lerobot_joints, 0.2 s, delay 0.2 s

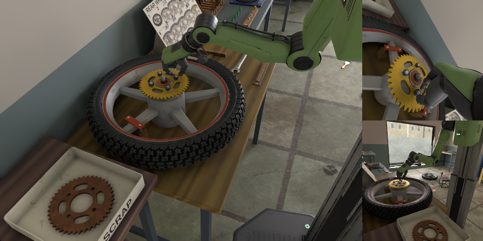R joints 5 14 104 -70 -7, 512 -280 184, 3 -32 -95, 100 9 0, 5, tips 16 32 123, 16 61 124, 6 43 73, -10 40 65. Torso joints 896. Base. Camera 287 535 777, 19 -69 -70, -98 -21 -6
{"j1.pos": 4.6, "j2.pos": 13.9, "j3.pos": 103.9, "j4.pos": -70.1, "j5.pos": -7.5, "grip.pos": 5, "thumb_x.pos": 15.9, "thumb_y.pos": 32.1, "thumb_z.pos": 123.2, "index_x.pos": 16.1, "index_y.pos": 61.2, "index_z.pos": 124.3, "middle_x.pos": 6.2, "middle_y.pos": 43.1, "middle_z.pos": 73.1, "ring_x.pos": -10.0, "ring_y.pos": 40.2, "ring_z.pos": 65.3, "t1.pos": 896.1, "forward.pos": 0.0, "left.pos": 0.0, "turn_left.pos": 0.0}

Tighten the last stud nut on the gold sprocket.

{"j1.pos": 4.2, "j2.pos": 13.5, "j3.pos": 102.5, "j4.pos": -68.3, "j5.pos": -7.1, "grip.pos": 12, "thumb_x.pos": 15.5, "thumb_y.pos": 28.2, "thumb_z.pos": 124.7, "index_x.pos": 15.0, "index_y.pos": 65.4, "index_z.pos": 125.8, "middle_x.pos": 6.2, "middle_y.pos": 43.1, "middle_z.pos": 74.6, "ring_x.pos": -10.0, "ring_y.pos": 40.6, "ring_z.pos": 65.9, "t1.pos": 896.1, "forward.pos": 0.0, "left.pos": 0.0, "turn_left.pos": 0.0}
